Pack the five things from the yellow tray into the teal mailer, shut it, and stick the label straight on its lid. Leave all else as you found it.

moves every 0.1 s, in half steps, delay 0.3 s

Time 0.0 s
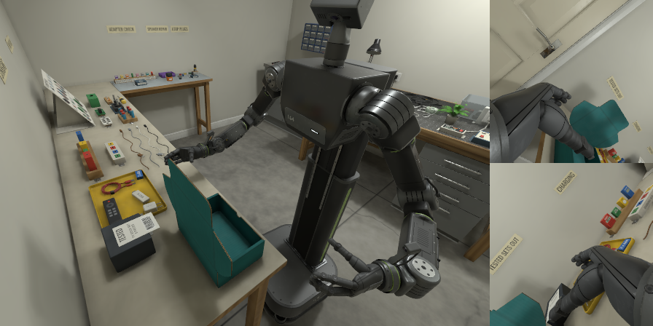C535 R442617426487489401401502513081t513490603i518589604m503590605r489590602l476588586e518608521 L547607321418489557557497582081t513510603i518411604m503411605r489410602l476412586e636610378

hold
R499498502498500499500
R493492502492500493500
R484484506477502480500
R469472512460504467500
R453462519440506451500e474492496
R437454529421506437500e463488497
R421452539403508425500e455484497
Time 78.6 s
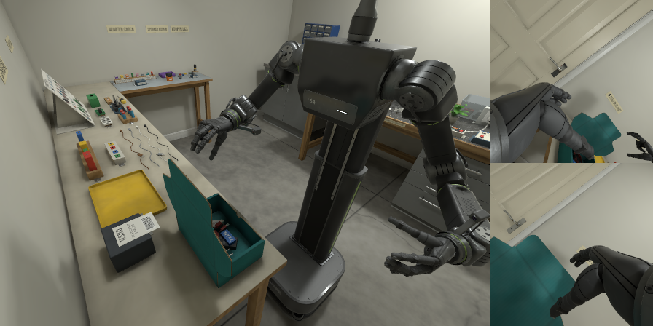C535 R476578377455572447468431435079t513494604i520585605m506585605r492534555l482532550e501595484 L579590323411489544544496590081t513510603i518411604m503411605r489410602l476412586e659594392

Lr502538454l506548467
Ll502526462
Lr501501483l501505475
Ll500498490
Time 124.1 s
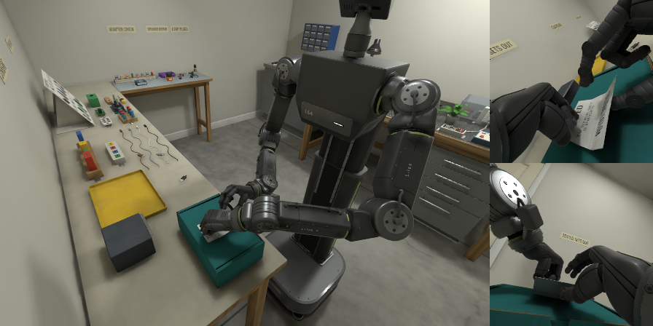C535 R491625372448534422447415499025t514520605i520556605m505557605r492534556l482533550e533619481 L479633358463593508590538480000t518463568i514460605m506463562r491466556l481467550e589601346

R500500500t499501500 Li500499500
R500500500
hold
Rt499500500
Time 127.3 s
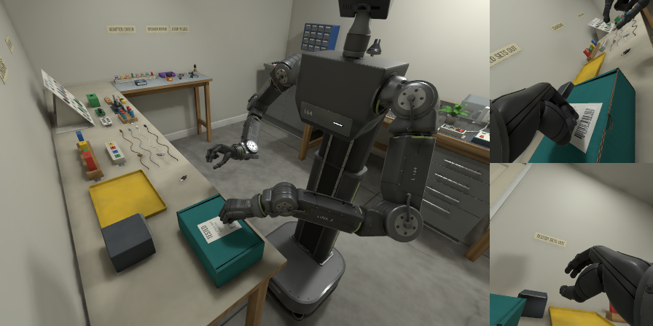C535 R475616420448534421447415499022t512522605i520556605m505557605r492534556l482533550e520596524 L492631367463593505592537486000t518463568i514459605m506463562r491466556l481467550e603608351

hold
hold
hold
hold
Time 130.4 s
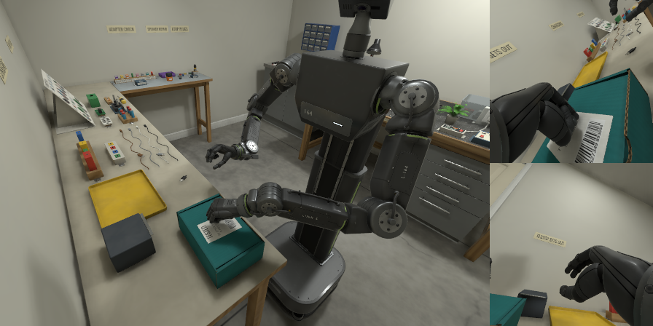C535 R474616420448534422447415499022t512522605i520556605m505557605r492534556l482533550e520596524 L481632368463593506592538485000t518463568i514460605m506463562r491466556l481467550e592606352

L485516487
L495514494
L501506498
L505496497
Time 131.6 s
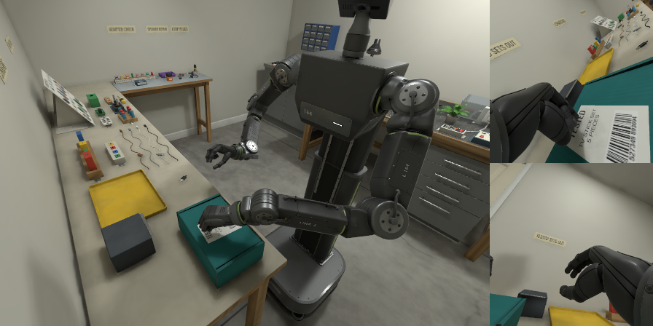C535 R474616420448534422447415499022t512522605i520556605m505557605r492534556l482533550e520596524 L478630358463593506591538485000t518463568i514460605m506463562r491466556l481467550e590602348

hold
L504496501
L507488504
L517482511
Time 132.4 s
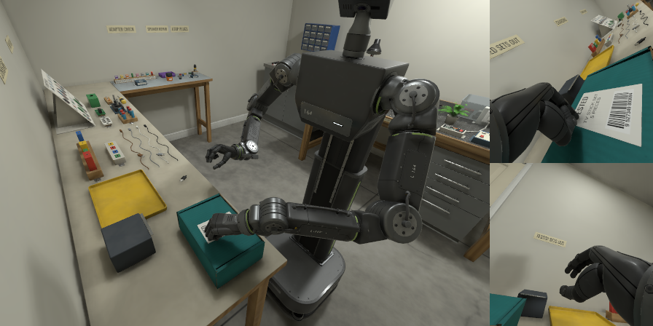C535 R474616420448534422447415499022t512522605i520556605m505557605r492534556l482533550e520596524 L483631354463593506591538485000t518463568i514460605m506463562r491466556l481467550e595602345

L519520512
hold
hold
L505496504
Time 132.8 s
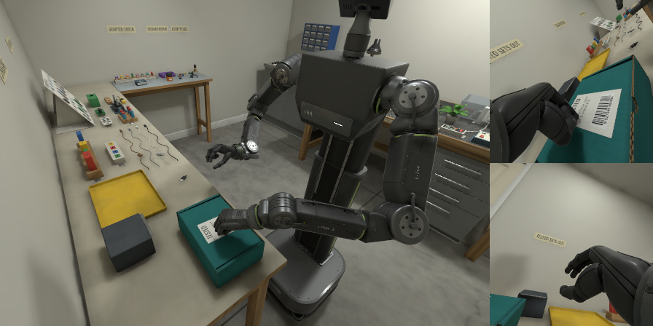C535 R475616420448534422447415499022t512522605i520556605m505557605r492534556l482533550e520596524 L489632358463593506591538485000t518463568i514460605m506463562r491466556l481467550e600604346

L508488507
L517482513
L528482519
L539494524
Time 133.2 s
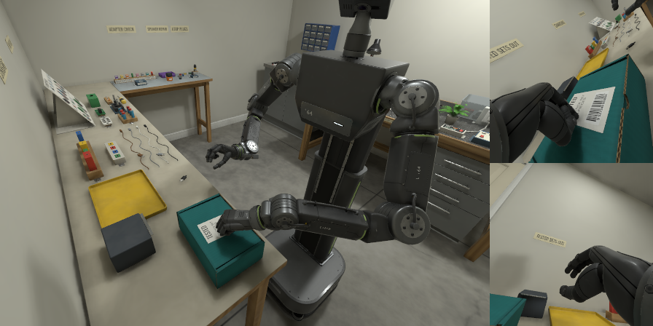C535 R475616420448534422447415499022t512522605i520556605m505557605r492534556l482533550e520596524 L490633358463593506591538485000t518463568i514459605m506463562r491466556l481467550e601604346

L540506527
L532516520
L519520514
hold
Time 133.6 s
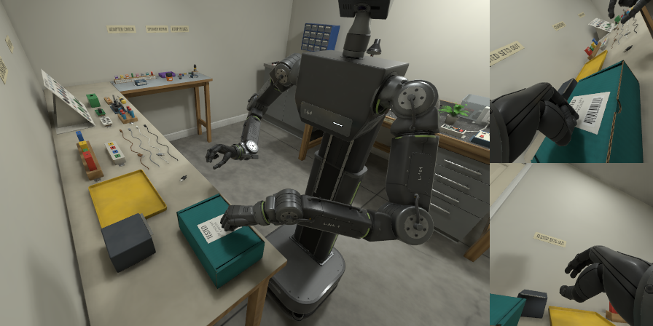C535 R475616420448534422447415499022t512522605i520556605m505557605r492534556l482533550e520596524 L494631361463593506591538485000t518463568i514460605m506463562r491466556l481467550e605605347

L503504503
L504484501
L505462497
L516436480500496500500
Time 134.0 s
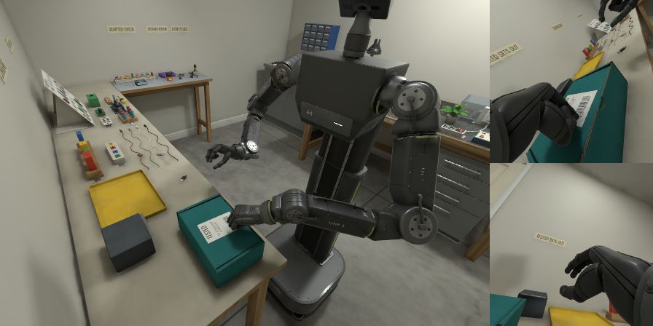C535 R475616420448534422447415499022t512522605i520556605m505557605r492534556l482533550e520596524 L497633363463593506591538485000t518463568i514460605m506463562r491466556l481467550e609606348

L532422462500494500500
L549424440500492500500
L562432425500490500500
L569440414500488500500
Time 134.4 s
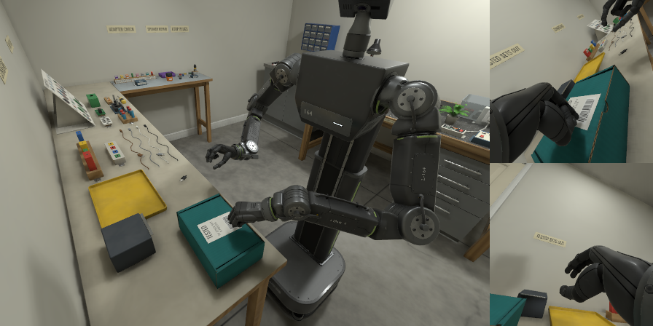C535 R474616420448534422447415499022t512522605i520556605m505557605r492534556l482533550e520596524 L498628363463593506592538486000t518463568i514460605m506463562r491466556l481467550e609605347

L570446412500488500500
L567448416500488500500
L563452421500490500500
L552460436500492500500
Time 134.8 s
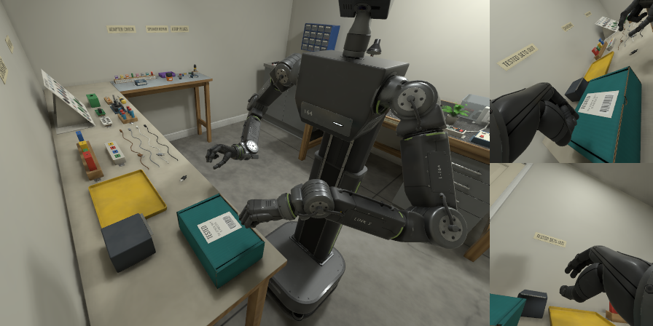C535 R475616420448534422447415499022t512522605i520556605m505557605r492534556l482533550e520596524 L507616351462593503592538491000t518463568i514460605m506463562r491466556l481467550e618599339

L539470453500494500500
L523482471
hold
hold
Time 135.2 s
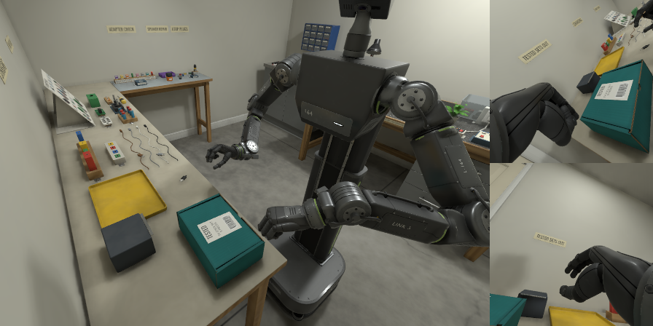C535 R475616420448534422447415499022t512522605i520556605m505557605r492534556l482533550e520596524 L518608337462593501593538497000t518463568i514460605m506463562r491466556l481467550e629589333

L502498501
hold
hold
Rt500494500i500505500m500505500
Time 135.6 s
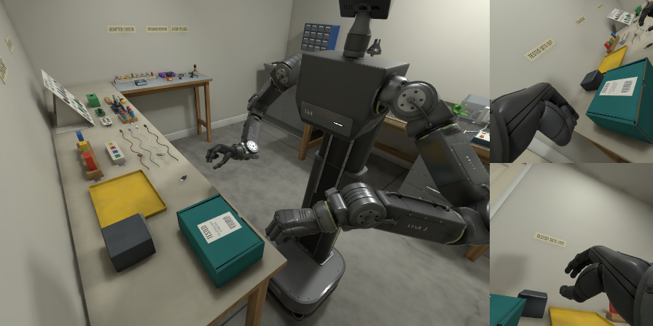C535 R475616420448534422447415499022t512522605i520556605m505557605r492534556l482533550e520596524 L520606334462593501593538498000t518463568i514460605m506463562r491466556l481467550e632586332

Rt500489500i500511500m500511500
Rt500484500i500516500m500515500
Rt500485500i500515500m500515500
Ri500510500
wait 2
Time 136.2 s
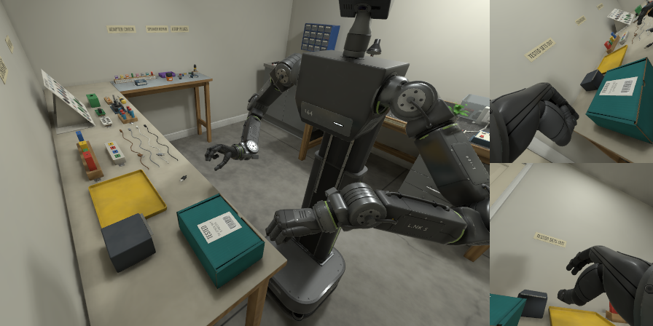C535 R475616420448534422447415499041t512513605i520566605m505567606r492534556l482533550e520596524 L520606334462593501593538498000t518463568i514460605m506463562r491466556l481467550e632586332

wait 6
R503498503
hold
hold
hold
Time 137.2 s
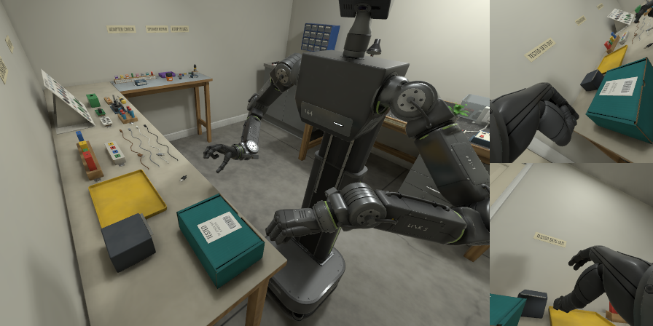C535 R475616420448534422447415499061t512503605i520576606m505576605r492534556l482533550e520596524 L520606334462593501593538498000t518463568i514460605m506463562r491466556l481467550e632586332

hold
hold
hold
hold
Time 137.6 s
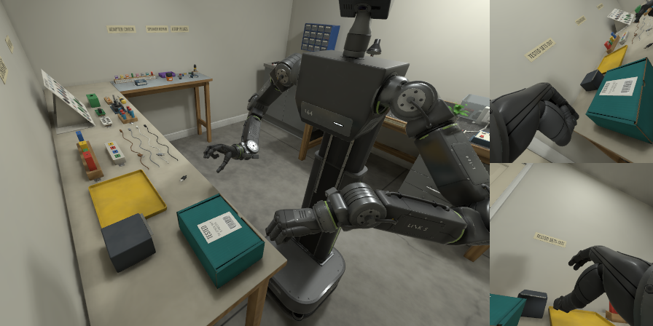C535 R475616420448534422447415499061t512502605i520576606m505576605r492534556l482533550e520596524 L520606334462593501593538498000t518463568i514460605m506463562r491466556l481467550e632586332

hold
hold
hold
hold
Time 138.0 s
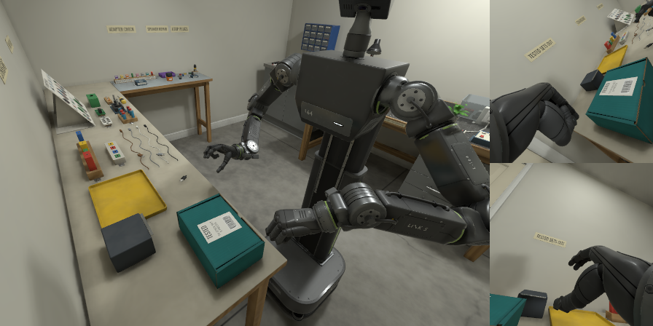C535 R475616420448534422447415499061t512503605i520576606m505576605r492534556l482533550e520596524 L520606334462593501593538498000t518463568i514460605m506463562r491466556l481467550e632586332

done
